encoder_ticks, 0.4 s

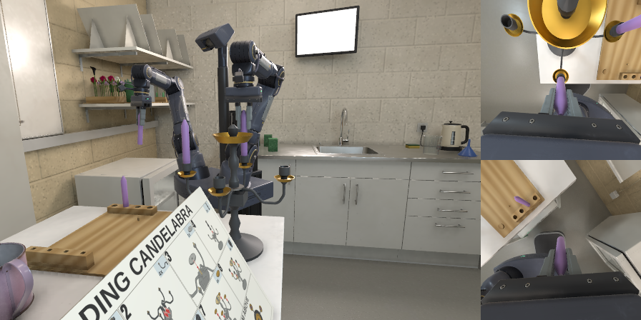R joints -44 -11 -12 103 -23 93 31, 303 -197 1243, 12 0 -99, 0 -100 0, 20. L joints 19 -19 1 94 -19 98 8, 242 393 1255, 0 0 -100, 50 -87 0, 20. Torso joints 572. Base. Camera 904 1024 1330, -70 -69 -20, -70 72 -1
1545,1920,1909,3222,1789,3102,2399,20,2267,1829,2059,3122,1833,3160,2137,20,572,0,0,2048

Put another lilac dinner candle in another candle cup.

1545,1920,1909,3222,1789,3102,2399,0,2268,1827,2053,3144,1833,3138,2136,0,572,0,0,2048
